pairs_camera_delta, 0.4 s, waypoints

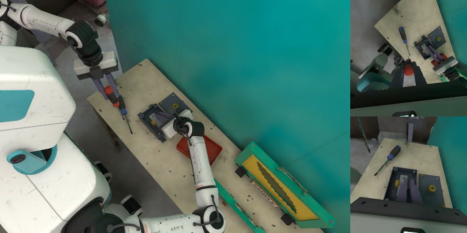R -65 -1 1106, -50 -19 84, 74 -59 31, 10. L -231 -80 913, 13 58 80, 97 -25 2, 28. Base. Camera 1049, 4 -42 -91

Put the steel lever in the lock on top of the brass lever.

R: position x=+0 y=+1 z=+2 rotation rx=+0.0 ry=+0.1 rz=+0.0 grip=+11 | L: position x=+0 y=+0 z=+0 grip=-27 | base forward=+0 left=+0 turn_left=+0.0
